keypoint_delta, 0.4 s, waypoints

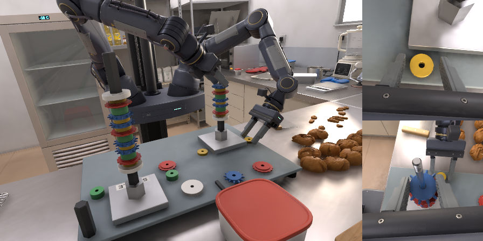R 114 154 716, 60 71 37, 53 0 -85, 38. L 217 365 713, -66 71 -26, -37 0 93, 51. Base. Camera 1213, -3 36 93, 100 8 0

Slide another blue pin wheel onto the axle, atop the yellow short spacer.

R500500500483500526515500476 L500500499509500478490500524
